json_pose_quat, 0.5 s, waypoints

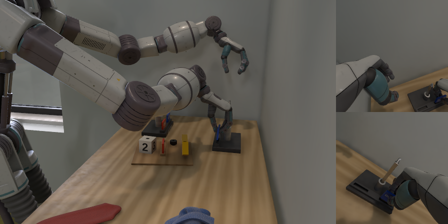R 781 44 90, 0 0 -100, 92 -38 0, 3, tips 22 47 153, 33 70 155, 9 69 155. L 915 254 309, -14 -34 -93, -92 38 0, 41, tips 21 -28 153, 30 -88 154, 6 -89 154. Base. Camera 337 -1180 549, 17 94 -29, 98 -18 0
{"right": {"position": [0.781, 0.044, 0.090], "rotation": [0.002, -0.831, -0.556, 0.001], "gripper": 0.003, "thumb": [0.022, 0.047, 0.153], "index": [0.033, 0.070, 0.155], "middle": [0.009, 0.069, 0.155]}, "left": {"position": [0.915, 0.254, 0.309], "rotation": [0.157, 0.546, -0.816, 0.106], "gripper": 0.041, "thumb": [0.021, -0.028, 0.153], "index": [0.030, -0.088, 0.154], "middle": [0.006, -0.089, 0.154]}, "base": [0.000, 0.000, 0.000]}

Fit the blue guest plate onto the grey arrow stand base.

{"right": {"position": [0.780, 0.043, 0.082], "rotation": [0.008, -0.822, -0.568, -0.044], "gripper": 0.000, "thumb": [0.023, 0.064, 0.147], "index": [0.033, 0.062, 0.152], "middle": [0.008, 0.060, 0.151]}, "left": {"thumb": [0.022, -0.028, 0.153]}}
